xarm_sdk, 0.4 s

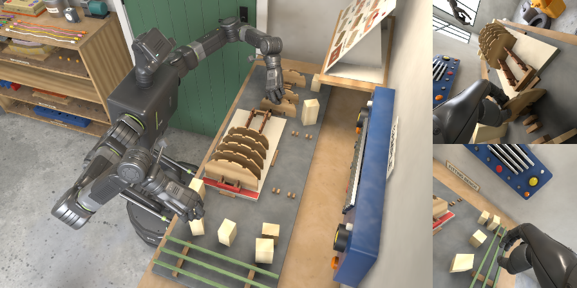R 455 -440 241, 3 0 -100, 100 0 3, 16, tips 15 32 124, 24 62 125, 7 62 125, -10 40 66, -21 39 60. L 532 225 94, 42 0 -91, -1 100 0, 2, tips 15 -38 124, 24 -54 126, 7 -55 125, -10 -40 62, -21 -39 56. Base. Camera 755 -819 1071, -30 58 -76, 92 37 -8
right.set_servo_cartesian([455.0, -439.9, 240.5, 178.1, 0.0, 90.1])
right.set_gripper_position(137)
right.move_thumb(14.8, 31.8, 124.2)
right.move_index(23.8, 62.2, 125.3)
right.move_middle(6.6, 62.3, 125.2)
right.move_ring(-9.7, 40.0, 65.7)
right.move_little(-21.0, 38.6, 59.6)
left.set_servo_cartesian([531.7, 225.0, 93.6, -180.0, 24.8, -179.7])
left.set_gripper_position(13)
left.move_thumb(15.1, -37.9, 124.1)
left.move_index(24.1, -54.1, 125.8)
left.move_middle(6.7, -54.8, 124.8)
left.move_ring(-9.8, -40.0, 62.5)
left.move_little(-21.1, -39.2, 56.4)
base.move(0.0, 0.0, 0.0)

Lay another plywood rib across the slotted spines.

right.set_servo_cartesian([454.8, -440.0, 240.6, 178.0, 0.0, 90.1])
right.set_gripper_position(134)
right.move_thumb(14.8, 31.9, 124.3)
right.move_index(23.8, 62.3, 125.3)
right.move_middle(6.5, 61.5, 125.1)
right.move_ring(-9.8, 40.8, 65.1)
right.move_little(-20.6, 38.5, 59.0)
left.set_servo_cartesian([531.6, 225.4, 118.5, -180.0, 24.9, -179.7])
left.set_gripper_position(2)
left.move_thumb(16.1, -49.9, 119.9)
left.move_index(22.3, -46.0, 123.8)
left.move_middle(5.9, -50.1, 122.8)
left.move_ring(-9.7, -40.0, 58.4)
left.move_little(-20.7, -39.2, 53.0)
base.move(-0.1, 0.0, 0.0)
